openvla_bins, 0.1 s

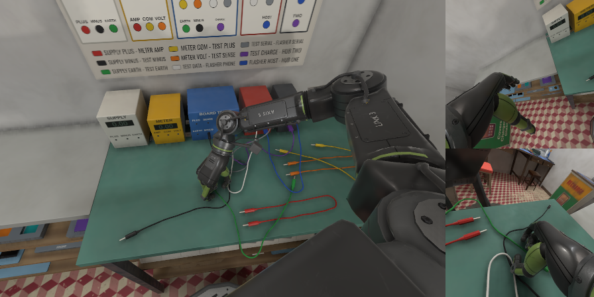R -12 137 640, 15 74 65, -70 54 -46, 18, tips 17 24 106, 17 70 107, 7 44 74, -10 40 65, -21 39 59. L -436 179 263, 0 65 76, 49 66 -57, 96, tips 15 12 123, 21 -106 124, 4 -106 125, -13 -107 122, -28 -104 102. Base. Head -29 49. Camera 575, 0 -65 -76

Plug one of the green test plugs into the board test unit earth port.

129 127 126 128 128 128 51 128 128 128 128 128 128 128 128 128 128 128 128 128 128 128 128 128 128 128 128 128 255 128 128 128 128 128 128 128 128 128 128 128 128 128 128 128 128 128 128 128 128
